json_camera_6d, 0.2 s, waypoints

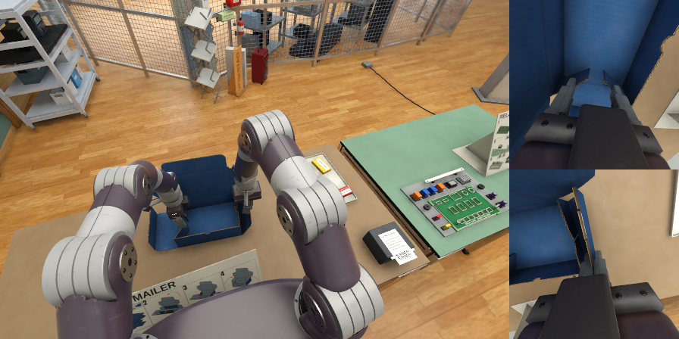R -25 137 903, 2 60 80, 98 -18 11, 7. L -281 182 914, -1 63 78, 20 76 -62, 67. Base. Camera 905, 0 -64 -77
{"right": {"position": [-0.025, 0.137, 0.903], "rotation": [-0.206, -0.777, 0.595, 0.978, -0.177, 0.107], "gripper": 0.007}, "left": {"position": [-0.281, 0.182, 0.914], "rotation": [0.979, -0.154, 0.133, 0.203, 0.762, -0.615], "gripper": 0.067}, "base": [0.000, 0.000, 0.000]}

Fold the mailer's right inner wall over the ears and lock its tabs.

{"right": {"position": [-0.005, 0.138, 0.911], "rotation": [-0.201, -0.777, 0.597, 0.974, -0.097, 0.203], "gripper": 0.017}, "left": {"position": [-0.282, 0.192, 0.920], "rotation": [0.978, -0.158, 0.133, 0.207, 0.754, -0.624], "gripper": 0.068}, "base": [0.000, 0.000, 0.000]}
